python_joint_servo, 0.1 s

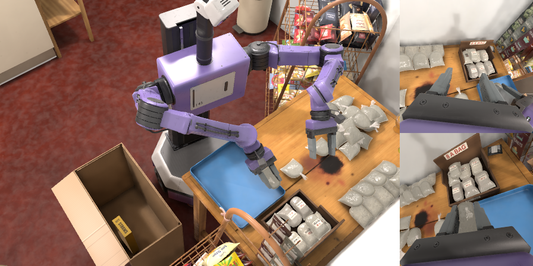R joints 136 16 55 107 66 49 86, 561 25 880, 67 25 -70, 11 -96 -24, 36. L joints 103 59 103 111 53 85 22, 582 194 984, 69 -22 -68, -20 -97 12, 64. Torso joints 545. Base. Camera 988 -496 2178, -47 24 -85, 45 90 1
right.servo_j([2.371, 0.284, 0.954, 1.874, 1.157, 0.849, 1.507])
right.gripper.move(0.036)
left.servo_j([1.796, 1.037, 1.802, 1.940, 0.927, 1.491, 0.376])
left.gripper.move(0.064)
torso.move(0.545)
base.move(0.000, 0.000, 0.000)

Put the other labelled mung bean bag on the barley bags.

right.servo_j([2.348, 0.389, 1.003, 1.902, 1.198, 0.808, 1.606])
right.gripper.move(0.034)
left.servo_j([1.743, 1.029, 1.895, 1.963, 0.984, 1.515, 0.557])
